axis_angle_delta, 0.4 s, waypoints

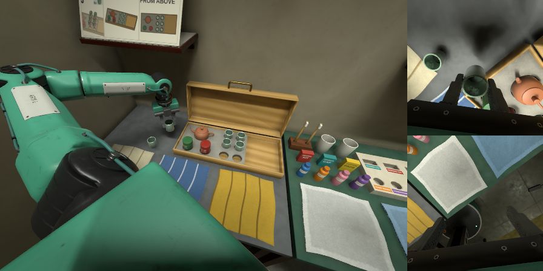R 512 -300 306, 0 0 -100, 0 -100 0, 110. L 415 569 121, -1 0 -100, 90 -44 -1, 42. Base. Head 43 46. Camera 111 56 629, 51 47 -72, 68 -73 0

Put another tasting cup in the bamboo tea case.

right position: 0.0 0.0 0.0
left position: 0.1 -7.8 1.8; rotation: 0.05 -0.02 -1.00 4.1; gripper: 3.9
base: 0.0 0.0 0.0
